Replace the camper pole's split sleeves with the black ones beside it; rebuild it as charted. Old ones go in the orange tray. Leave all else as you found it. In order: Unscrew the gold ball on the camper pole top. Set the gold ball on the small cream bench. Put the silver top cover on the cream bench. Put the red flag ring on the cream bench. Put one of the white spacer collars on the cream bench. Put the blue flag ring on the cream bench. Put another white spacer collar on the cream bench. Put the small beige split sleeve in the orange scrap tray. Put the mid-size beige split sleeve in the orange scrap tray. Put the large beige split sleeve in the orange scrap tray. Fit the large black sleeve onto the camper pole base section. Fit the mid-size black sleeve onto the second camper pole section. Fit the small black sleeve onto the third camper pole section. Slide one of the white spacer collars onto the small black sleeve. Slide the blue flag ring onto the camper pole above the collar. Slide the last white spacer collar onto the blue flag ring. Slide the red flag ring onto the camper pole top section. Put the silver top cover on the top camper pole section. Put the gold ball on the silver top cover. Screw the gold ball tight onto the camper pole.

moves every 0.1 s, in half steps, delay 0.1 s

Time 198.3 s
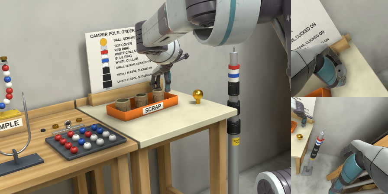C517 R654552620500600501483499598119t521486652i530630654m506630655e749478523 L512634709500600500562500422042t521475654i530412655m506414655e500546580

Lt501495498i500503499
Lt501490498i500508499m500503499
L500502500t501485497i500510498m500504498
Lt501486498
Lt501486498i500511498m500505499
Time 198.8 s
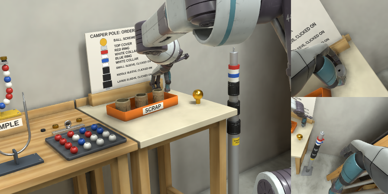C517 R654552620500600501483499598119t521486652i530630654m506630655e749478523 L512634709500600500562500422040t521473653i530412655m506414654e500546580

hold
L500498500
L502476499
L504450499
L513426494
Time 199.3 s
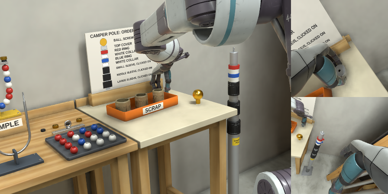C517 R654552620500600501483499598119t521486652i530630654m506630655e749479523 L512631709500600500562500422040t521474653i530413655m506415654e498546580

L529416485e463456499
L551414472e463452499
L577414461e471456501
L589416453e482460503
L592414450e493460505
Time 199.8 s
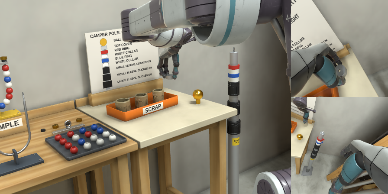C517 R654552620500600501483499598119t521486652i530630654m506630655e749479523 L526608702500600501562501422040t521474653i530413655m506415654e488535579

L592414450e503460508
L593418452e511462512
L593418452e517462515
L595416451e525460514
L595414451e530458515
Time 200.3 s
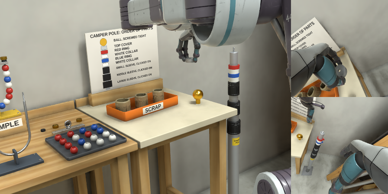C517 R654552620500600501483499598119t521486652i530630654m506630655e749479523 L551586689500600502562501422040t521474653i530413655m506415654e488524580

L593420452e536460516
L592436450e541468517
L593448452e546476517
L593472452e550488516
L586490455e549496515
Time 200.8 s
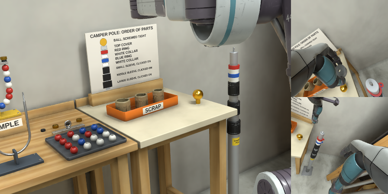C517 R654552620500600501483499598119t521486652i530630654m506630655e749478523 L576568675500600502562501422040t521474653i530413655m506415654e497515584

L570498464497500500500e542500512
L549500473
L527500486
hold
hold
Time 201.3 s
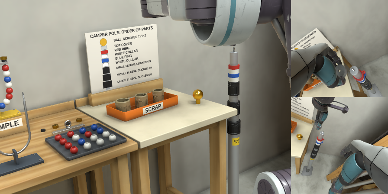C517 R654552620500600501483499598119t521486652i530630654m506630655e749478523 L590567668500600500562500422040t521474653i530413655m506415654e506515587

Lt502485497i499510498
L503500500
L515502511
L530504523
L539504529
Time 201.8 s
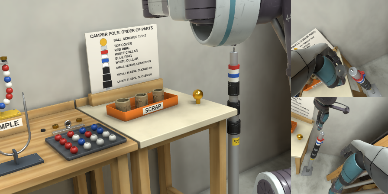C517 R654552620500600501483499598119t521486652i530630654m506630655e749478523 L591568670500600500562500422039t521473653i530412655m506415654e508515588

L535506526
L521512517
L508520504
L498524501e500506500
L497524500
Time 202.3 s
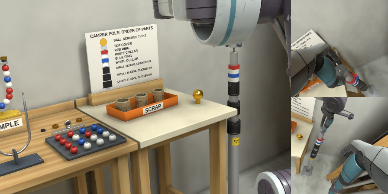C517 R654552620500600501483499598119t521486652i530630654m506630655e749478523 L598571674500600500562500422040t521473653i530412655m506415654e517517589

L500522500
L502522499
L500512500
L500504500
hold
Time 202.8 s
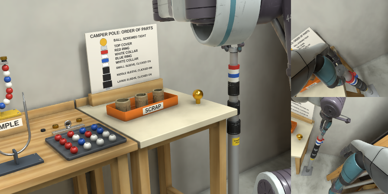C517 R654552620500600501483499598119t521486652i530630654m506630655e749479523 L598576675500600500562500422040t521473653i530412655m506415654e517519589

hold
hold
hold
L500508500
L500516500
L500522500
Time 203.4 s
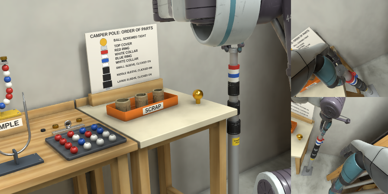C517 R654552620500600501483499598119t521486652i530630654m506630655e749479523 L598577674500600500562500422040t521473653i530412655m506415654e517520589

L500518500
L500512500
hold
hold
hold
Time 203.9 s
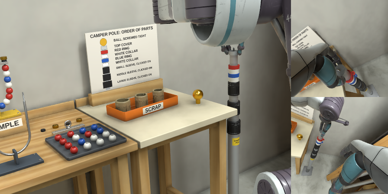C517 R654552620500600501483499598119t521486652i530630654m506630655e749478523 L598580674500600501562500422039t521473653i530412655m506415654e517522589

Lt501489498i499508498m500503499
L500504500t500496500i500503500m500501500
Lt500501500i500499500m500499500
hold
Li500499500m500499500
L500498500t500501500i500499500m500499500
L500478500t500502500i500497500m500496500
L499456498t500506500i500493500m500491500e498472501
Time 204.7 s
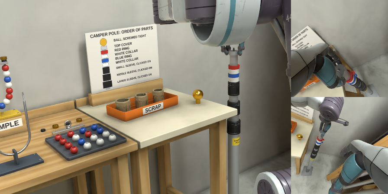C517 R654552620500600501483499598119t521486652i530630654m506630655e749479523 L598580675500600500562500422044t521476653i530411655m506413654e517522589

L497440500t500508500i500491500m500489500e498462501
L492442499499496498500t500499500i500500499m500498500e496468501
L470476492496482491500t501500500i500500499m500499500e477496499
L445516484491466484500t500502500i500497500m500497500e458526493
L423550480490454478500t500504500e442552487
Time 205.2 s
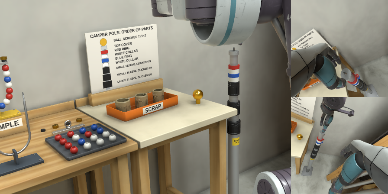C517 R655552620500600501483499598119t521486652i530630654m506630655e749478523 L595568673503600500567498426054t521480653i530406654m506405654e515516589

L412568476489448474500e431564478
L409582471486446473500e426572471
L411578470487446475500e428572467
L411580470487446475500e427574461
L415580472487446475500e428572455
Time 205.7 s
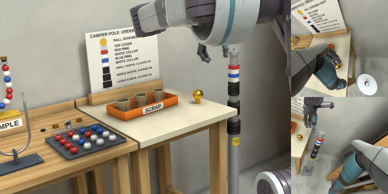C517 R654552620500600501483499598119t521486652i530630654m506630655e749479523 L574586666528596498590473465062t521483653i530401655m506401655e496533582

L418574474488450476500e436564454
L427566475490458478500e444556454
L446548482493468483500e458540464
L465536485495478489500
L485516493497488495500
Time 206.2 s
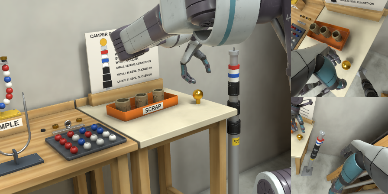C517 R654552620500600501483499598119t521486652i530630654m506630655e749479523 L554604660548588506587452507062t521483653i530401655m506401655e480549570

L494504499
hold
hold
L499518508
L498538518
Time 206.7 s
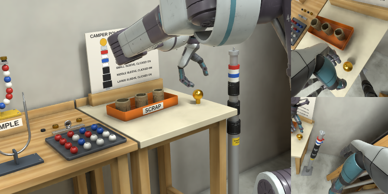C517 R654552620500600501483499598119t521486652i530630654m506630655e749478523 L552606659549587507586450513062t521483653i530401655m506401655e478551568

L500554522
L500558522
L500556514
L499550508t500497500i500502500m500502500e509514499
L498544501t500493500i500505500m500505500
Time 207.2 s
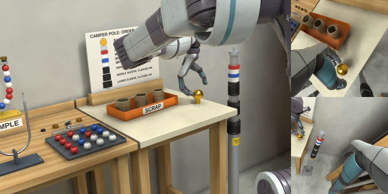C517 R654552620500600501483499598119t521486652i530630654m506630655e749478523 L552620664549587507586450513062t521483653i530401655m506401655e483556569

L500536500t500490500i500508500m500509500
L500522500t500490500i500510500m500510500
Lt500499500i500501500m500501500
L500500500t501496499i500502500m500498500
Lt501489498i500505499m500500499
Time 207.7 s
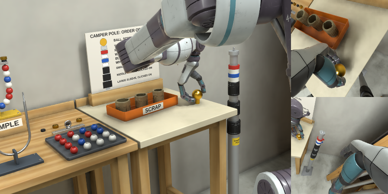C517 R654552620500600501483499598119t521486652i530630654m506630655e749479523 L552627664549587507586450513046t521475654i530409655m506410655e484559569

Lt501486497i500508498m500503499
hold
Lt501485497i499512498m500506499
hold
hold
hold
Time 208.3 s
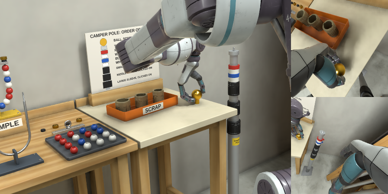C517 R654552620500600501483499598119t521486652i530630654m506630655e749479523 L552627664549587507586450513042t521472653i530409654m505410654e484559568

L500478500
L502454499
L506432501
L513424498e496466512
L527412501e504458519
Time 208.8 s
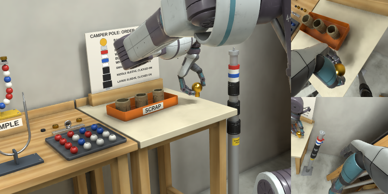C517 R654552620500600501483499598119t521486652i530630654m506630655e749479523 L553616664549587508586450513042t521472653i530409654m505410654e483556569

L538402503e516456523
L550398502e527458528
L554394501e533454530
L556396500e536450531
L557392502e528418534
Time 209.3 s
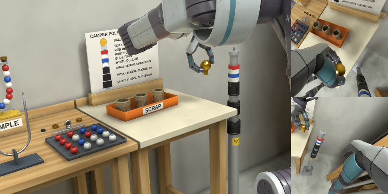C517 R654552620500600500483499598119t521486652i530630654m506630655e749478523 L565589664549587508586450513042t521472653i530409654m505410654e488544576

L559394500e526392533
L559398500e531390530
L567416502499502498500e540394526
L576444501e552416522
L582468502e563454520
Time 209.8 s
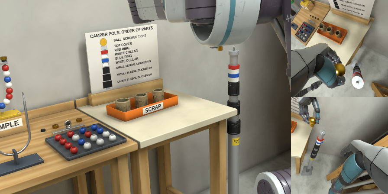C517 R654552620500600501483499598119t521486652i530630654m506630655e749478523 L582564665549587508586450512042t521472653i530409654m505410654e496518584

L582488502e567484516
L569502501e558500513
L548500503e540500509
L523500501
L506498498
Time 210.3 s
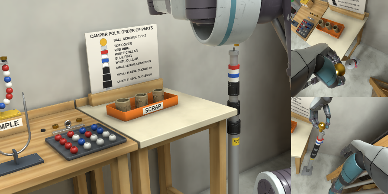C517 R655552620500600500483500598119t521486652i530630654m506630655e749478523 L600562665549587507586450512042t521472653i530409654m505410654e512512588

hold
hold
hold
hold
L498502518
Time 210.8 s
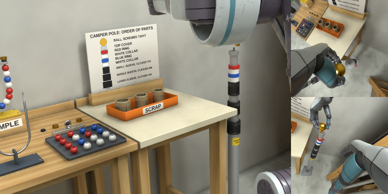C517 R654552620500600501483499598119t521486652i530630654m506630655e749478523 L600561665550587507586450512042t521472653i530409654m505410654e512512589

L494502536
L492502545
L493504542
L495510528
L498516511
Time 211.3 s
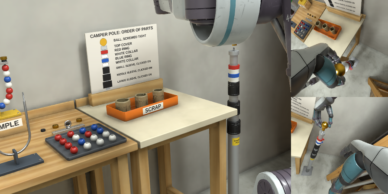C517 R654552620500600501483499598119t521486652i530630654m506630655e749478523 L598562674550586507586450512042t521472653i530409654m505410654e518512589

L500520503
L500520500
hold
L500504500
hold
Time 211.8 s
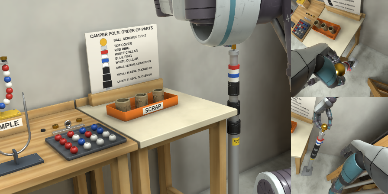C517 R654552620500600501483499598119t521486652i530630654m506630655e749478523 L598566675550587507586450512042t521472653i530409654m505410654e519514590

hold
hold
L500504500t501484497i500513498m501505499
L500510500500504500500t501483496i500514497m501506498
L500512503500528500500e497496500
L502508506500556500500t501482496e496484501
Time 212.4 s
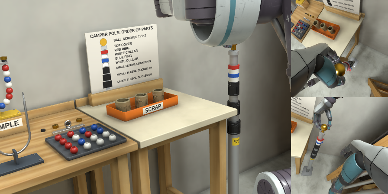C517 R654552620500600501483499598119t521486652i530630654m506630655e749478523 L598568675550587505586450509042t521473653i530410654m506411654e519515590

L502506506500580500500e496470501
L505506507502594499500
L506506508503600500500t502480496i500511498m500504499e502488499
L509506506502600499500e507494500
L509506503502600499500e510500500
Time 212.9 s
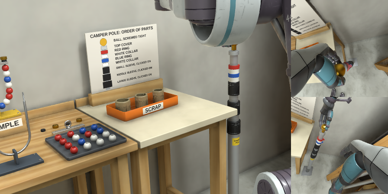C517 R654552620500600501483499598119t521486652i530630654m506630655e749478523 L598568675537587467566450443042t521474653i530411654m506412653e519510590

L508506501503600498500e512504504
L508506501503600498500
L509506499502600499500
L509506499502600499500
L508506497503602498500e521504502
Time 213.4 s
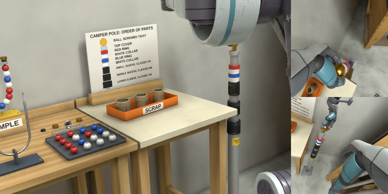C517 R654552620500600501483499598119t521486652i530630654m506630655e749478523 L599568674495586450492449414042t521474653i531411654m506412653e525510590

L508506494503604498500e521502502
L505506494502604499500e523506501
L503506493502604499500e523510501
L503506493502606499500
L501506492502608499500
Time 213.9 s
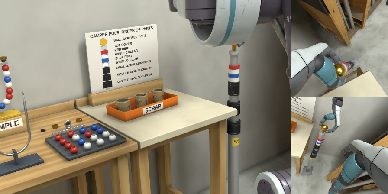C517 R654552620500600501483499598119t521486652i530630654m506630655e749478523 L598568674456587477424450459042t521473653i531411654m506412653e532511591

L499508491500610500500e508506501
L496508491500612500500e504502502
L494506492500614500500e497504500
L493506493500616500500e493504500
L492508496498616501500e488504501
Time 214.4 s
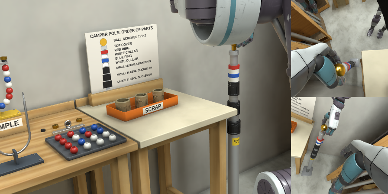C517 R654552620500600501483499598119t521486652i530630654m506630655e749478523 L598568674458586528427449546042t521473653i531411654m506412653e533512591

L491506497498616501500e484502501
L489506498498614501500t503480496i499511498e480500499
L490506502498612501500e479496498
L492506503500604500500e480496499
L492506503501588502500e480498499
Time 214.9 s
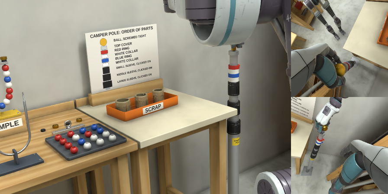C517 R654552620500600501483499598119t521486652i530630654m506630655e749478523 L598568674504586550506450586042t521474653i530411654m506412653e527512590

L495506503501568502500t501487498i499507499m500502500e486496500
L497504502498536501500t500497500i500502500m500501500
L498502501t500501500i500499500m500499500
L501500502
L503500500501490502500t500500499i500499500m500499500
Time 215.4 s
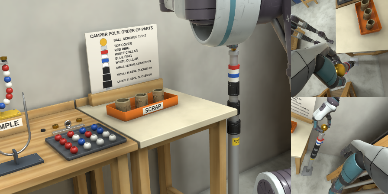C517 R654552620500600501483499598119t521486652i530630654m506630655e749479523 L598568675524587544540450577045t521475653i530410654m506411653e523511590

L503498498500464500500t500501500i500499500m500499500
L505498494500436500500t500503500i500496500m500496500e516498501
L508498494498412501500t500507500i500493500m500492500e523480501
L512498496497396500500t500506500e530480501
L514500500497390500500m500496501e530496501
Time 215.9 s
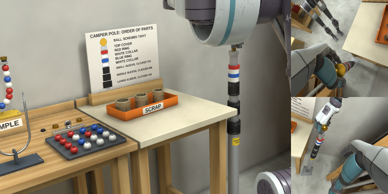C517 R654552620500600501483499598119t521486652i530630654m506630655e749478523 L598568674497586550495450586055t521480653i530404654m506404654e527509590

L511500502497386500500e527502501
L511502505499386498500e523502501
L507496507500386500500e516496499
L506500508500386500500e512498499
L505502511499386498500e503500500
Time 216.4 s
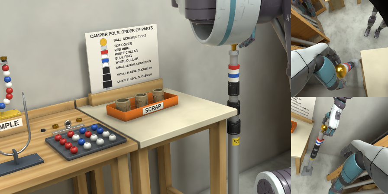C517 R654552620500600501483499598119t521486652i530630654m506630655e749478523 L599567674454586520421449536060t521483653i530402654m506402654e535508591

L502500513499388498500e496506501
L498500514500390500500e486506500
L495498513502394499500e477496502
L492500510502396499500e470492499
L491500508500396500500e467492498
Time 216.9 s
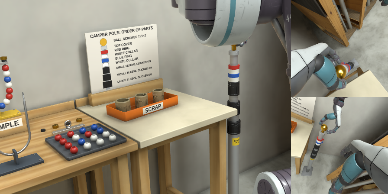C517 R654552620500600501483499598119t521486652i530630654m506630655e749479523 L599567675459586470430449449060t521483653i530402654m506402654e535508591

L490500507500396500500e464492501
L489502505500398500500e460492499
L489496505500400500500e462488497
L488500501500400500500e466490497
L489504498498400501500e471494496
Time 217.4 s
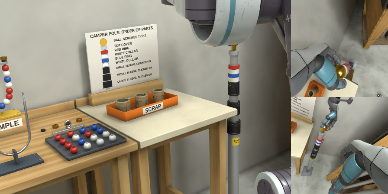C517 R654552620500600501483499598119t521486652i530630654m506630655e749479523 L599567676502586450503450414060t521483653i530402654m506402654e526505590

L489496498500400500500e472490498
L489502495498400501500e476492497
L491502494498400501500t500498500i500501500m500501500e483494497
L494498492498400501500t500494500i500504500m500504500e489494498
L496498491498402501500t500491500i500507500m500508500e494496499
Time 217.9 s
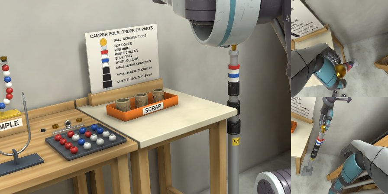C517 R654552620500600501483499598119t521486652i530630654m506630655e749479523 L597567675542587473572450452059t521482653i530402654m506403654e518504589

L496502491497408500500t500490500i500510500m500510500
L499500491497418500500t500497500i500504500m500505500
L501502494497440502500t500502500i499500500m501500500e512498499
L500500497498472501500t501494499i499502499m500501499
Lt502485498i499507499m500504499
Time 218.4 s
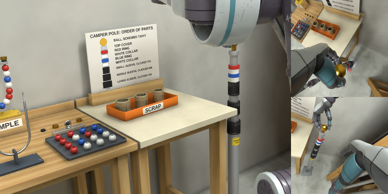C517 R654552620500600501483499598119t521486652i530630654m506630655e749479523 L597567675550587508586450512047t521477653i530408654m506410655e517504589

L500502500t502480496i500512498m500507498
hold
Lt502481496i500513498m500508498
hold
L501502502500514500500t502478495i500515497m500509498
L501504504500540500500t502476495i500516497
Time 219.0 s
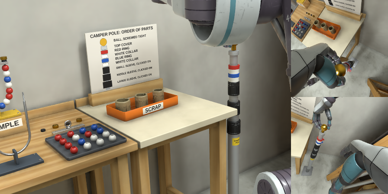C517 R654552620500600501483499598119t521486652i530630654m506630655e749478523 L597567675550586507586450511043t521474653i530410654m505411654e517503589

L503506508500568500500
L504506509500588500500e503500500
L507506510502598499500e506498501
L508506509503600500500i499514497e508502501
L512506506503600500500e513506501
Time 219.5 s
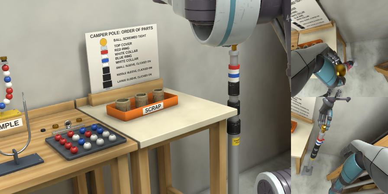C517 R654552620500600501483499598119t521486652i530630654m506630655e749478523 L598567675541586471571450451042t521474653i530411654m505412654e518504589

L512506504502600499500t502477495i499513497m501507498e516510501
L512506504503602498500e518510502
L511506502503602498500e521510502
L512506499503600500500e524512503
L509506496503602500500e524514503
